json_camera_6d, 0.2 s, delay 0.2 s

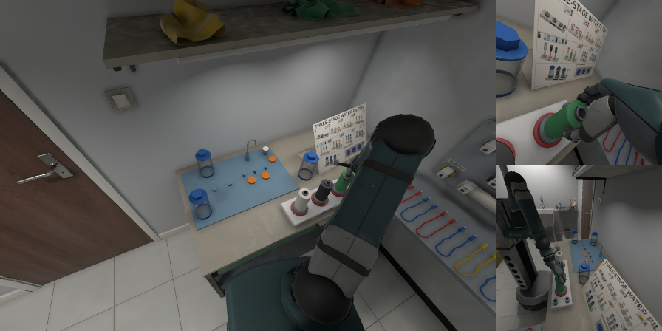R 481 50 936, 0 65 76, 57 -62 54, 46, tips 16 14 124, 24 75 125, 6 75 125. Base. Head -10 49. Camera 893, 0 -66 -75
{"arm": {"position": [0.481, 0.050, 0.936], "rotation": [-0.821, -0.431, 0.373, 0.570, -0.621, 0.538], "gripper": 0.046, "thumb": [0.016, 0.014, 0.124], "index": [0.024, 0.075, 0.125], "middle": [0.006, 0.075, 0.125]}, "base": [0.000, 0.000, 0.000], "head": [-0.175, 0.854]}

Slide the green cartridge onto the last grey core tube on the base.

{"arm": {"position": [0.481, 0.051, 0.937], "rotation": [-0.822, -0.432, 0.371, 0.569, -0.622, 0.538], "gripper": 0.057, "thumb": [0.016, 0.006, 0.125], "index": [0.024, 0.084, 0.125], "middle": [0.007, 0.084, 0.125]}, "base": [0.000, 0.000, 0.000], "head": [-0.174, 0.854]}
